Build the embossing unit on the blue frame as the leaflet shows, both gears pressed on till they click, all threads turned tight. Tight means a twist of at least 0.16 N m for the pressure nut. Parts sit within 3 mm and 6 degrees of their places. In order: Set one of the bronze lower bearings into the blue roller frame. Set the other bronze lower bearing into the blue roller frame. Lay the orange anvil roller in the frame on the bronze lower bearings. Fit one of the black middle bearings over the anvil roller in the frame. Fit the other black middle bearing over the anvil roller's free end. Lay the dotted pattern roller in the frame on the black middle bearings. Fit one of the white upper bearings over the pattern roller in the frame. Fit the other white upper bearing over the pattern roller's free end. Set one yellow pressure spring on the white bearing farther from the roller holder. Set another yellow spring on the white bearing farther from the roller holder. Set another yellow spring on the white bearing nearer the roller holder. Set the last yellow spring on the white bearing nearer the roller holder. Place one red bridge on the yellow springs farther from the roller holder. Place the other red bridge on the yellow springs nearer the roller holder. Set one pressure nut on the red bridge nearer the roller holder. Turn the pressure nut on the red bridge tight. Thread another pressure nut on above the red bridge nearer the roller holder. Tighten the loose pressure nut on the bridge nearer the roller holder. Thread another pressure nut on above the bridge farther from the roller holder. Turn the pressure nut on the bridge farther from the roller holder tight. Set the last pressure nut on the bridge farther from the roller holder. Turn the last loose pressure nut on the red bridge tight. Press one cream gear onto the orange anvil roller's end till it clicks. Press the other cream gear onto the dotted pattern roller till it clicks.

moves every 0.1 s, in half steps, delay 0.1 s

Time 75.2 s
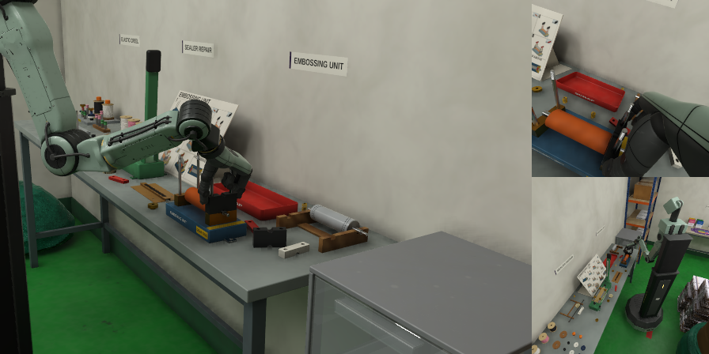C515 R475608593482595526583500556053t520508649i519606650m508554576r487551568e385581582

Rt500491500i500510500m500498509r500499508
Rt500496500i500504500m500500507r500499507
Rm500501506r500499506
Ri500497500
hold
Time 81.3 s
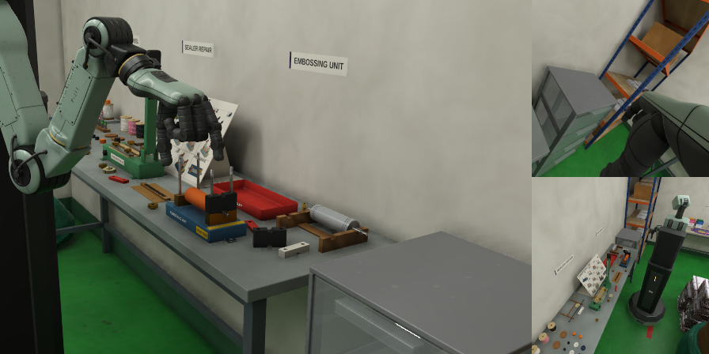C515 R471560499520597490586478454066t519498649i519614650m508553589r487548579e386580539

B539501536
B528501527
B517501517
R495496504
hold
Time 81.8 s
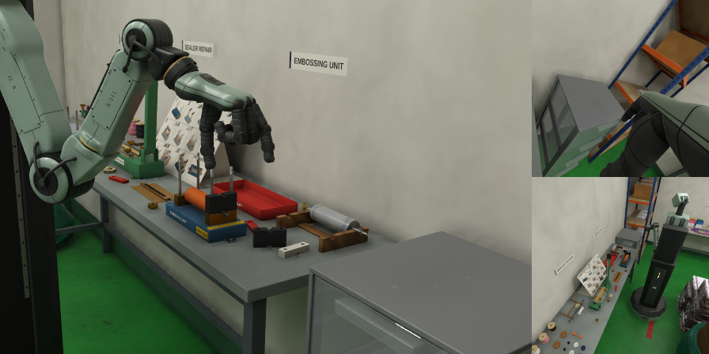C515 R489560499521598492591478465066t519498649i519614650m508553589r487548579e399580528

hold
hold
hold
hold
hold
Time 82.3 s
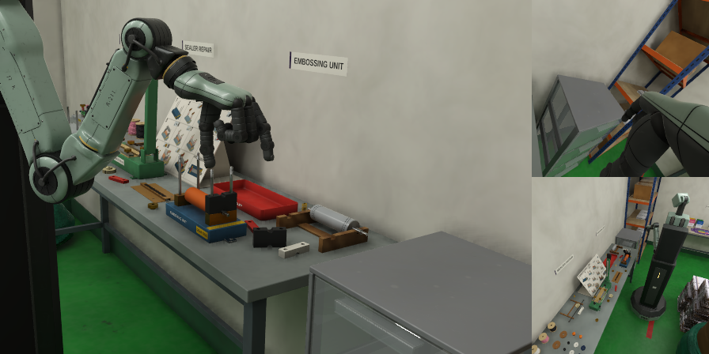C515 R489560499521597492591478465066t519498649i519614650m508553589r487548579e399580528

hold
B500500500 E506500
E526500
E558500
E591500
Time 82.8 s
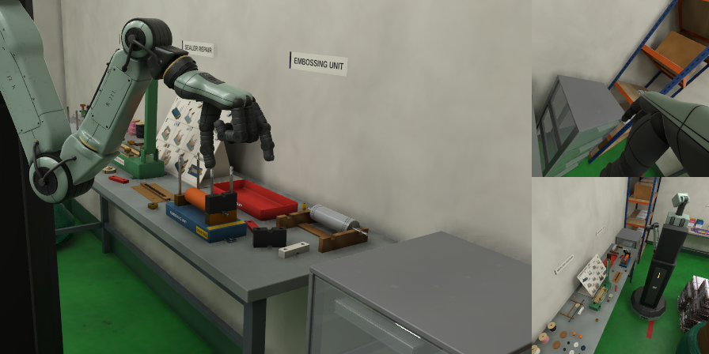C515 R489560499521597492591478465066t519498649i519614650m508553589r487548579e399580528

E613500
E619500
E607500
E578500
hold
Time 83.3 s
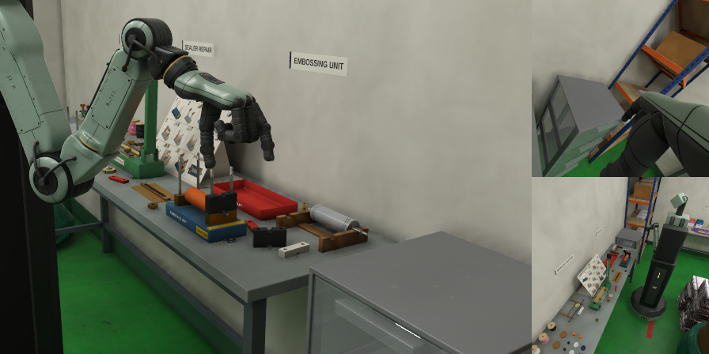C515 R489560499521597492591478465066t519498649i519614650m508553589r487548579e399580528

hold
hold
hold
hold
hold
hold
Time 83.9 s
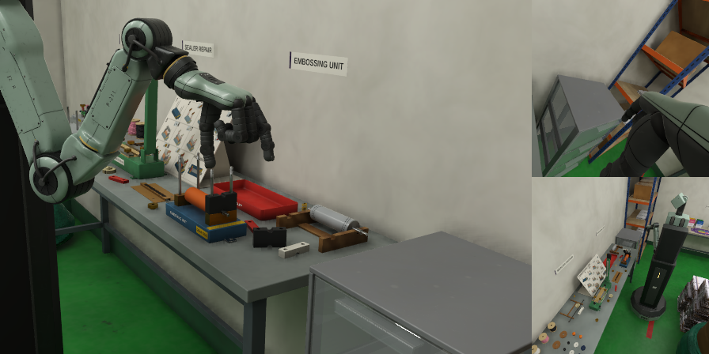C515 R489560499521597492591478465066t519498649i519614650m508553589r487548579e399580528

R514514517504494502500
R531530538505488502500
R542544554507482503500
R546552564511480505500
R543556571514480504500
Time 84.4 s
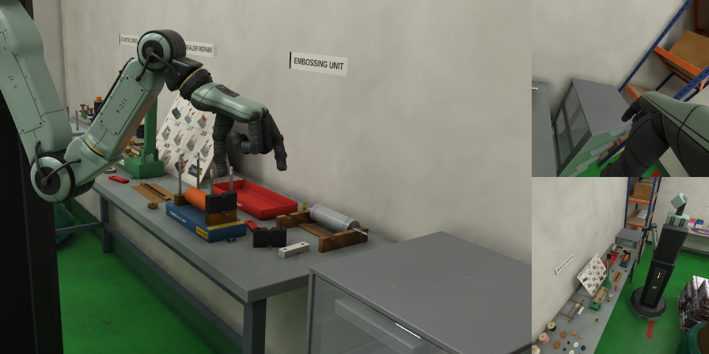C515 R496567509519598499595482474066t519498649i519614650m508553589r487548579e399580530

R539556574514480504500
R536558577514480504500
R531560579514480502500
R526560579516482503500
R522560580515482505500
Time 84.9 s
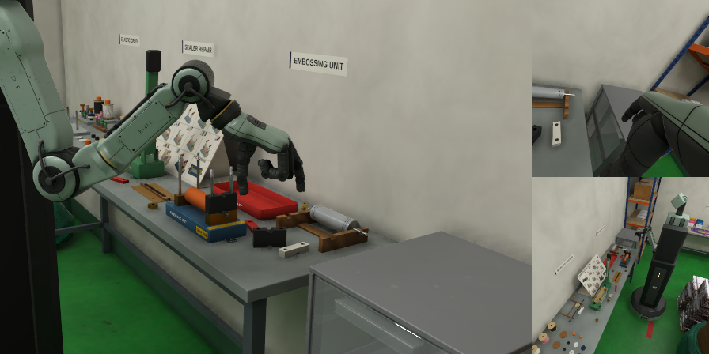C515 R505584530513598514599489490066t519498649i519614650m508553589r487548579e399581534

R516560582515484505500
R512560582515486505500
R507560584517486505500
R500560583517486505500
R497560582517488505500
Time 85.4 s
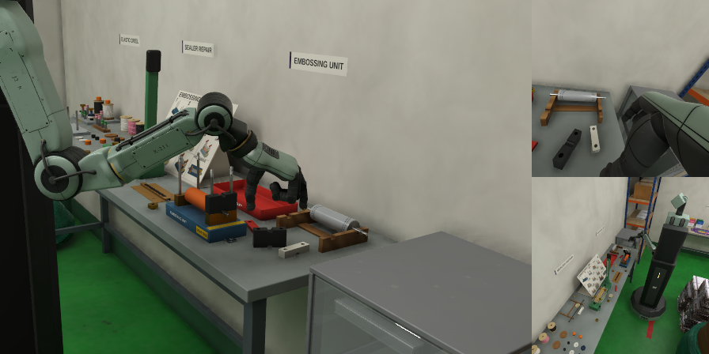C515 R508600554504595530600495504066t519498649i519614650m508553589r487548579e397581538

R494558578516488507500
R492550567515490506500
R493540551513494506500
R494522528
hold
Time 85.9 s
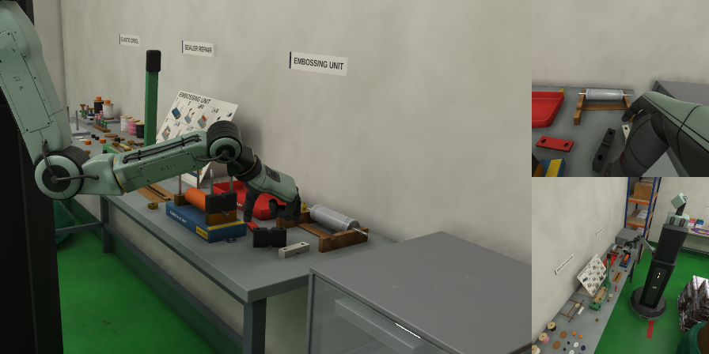C515 R506614572494591541599501512066t519498649i519614650m508553589r487548579e396582540

hold
hold
R499514506
R499530513
R498536514
